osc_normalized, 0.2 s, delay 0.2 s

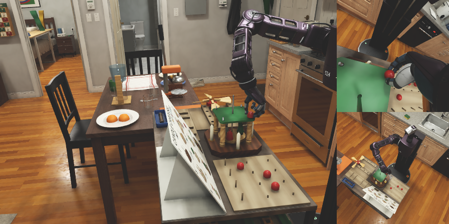R 411 -30 165, 25 -11 -96, -89 37 -27, 19, tips 12 23 104, 20 54 105, 5 55 105, -8 33 50, -18 34 45. Base. Camera 792 913 617, -5 -91 -40, -100 8 -5

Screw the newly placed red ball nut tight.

[0.004, 0.002, 0.000, 0.002, 0.000, -0.696, 0.90, 0.000, 0.000, 0.000, 0.000, 0.000, 0.000, 0.000, 0.000, 0.000, 0.000, 0.000, 0.000, 0.000, 0.000, 0.000, 0.000, 0.000, 0.000]
